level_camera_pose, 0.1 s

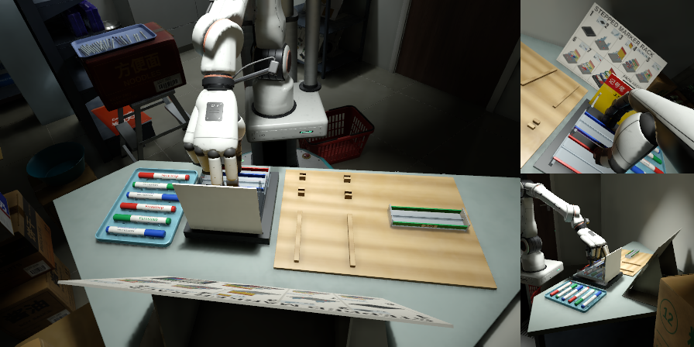R -96 505 522, 1 100 -1, -13 -1 -99, 56, tips 21 28 177, 34 106 178, 9 105 178, -15 59 82, -31 58 74. Base. Camera 593, -5 69 72, 100 7 0
R476626381501600499487499401056t500500500i500500500m500500500r500500500l500500500 B500500500

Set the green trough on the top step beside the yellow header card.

R477618380500600499489499401058t500499500m500501500r500499504l501498508
